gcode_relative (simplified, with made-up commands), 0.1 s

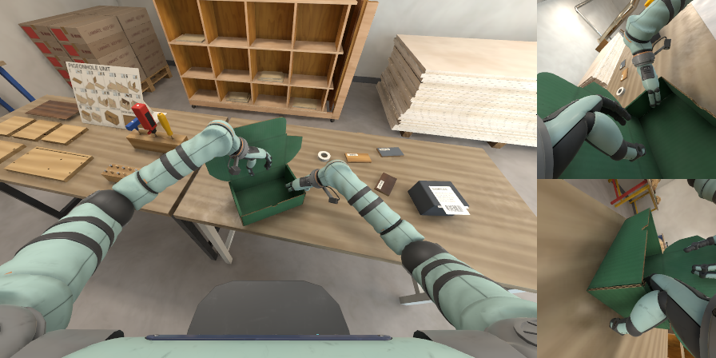R 505 -113 25, 41 0 -91, -1 100 0, 30, tips 13 18 105, 18 61 105, 4 61 105. L 499 30 147, 3 -5 -100, -51 86 -5, 44, tips 12 -11 105, 17 -67 105, 4 -68 105. Base. Head 0 49. Camera 94 0 609, 62 0 -78, 0 -100 0

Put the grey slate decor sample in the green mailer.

T1 G91 G1 X-1.2 Y0.2 Z0.1
T2 G91 G1 X0.0 Y0.0 Z0.0 A0.0 B0.0 C0.0 S43.4
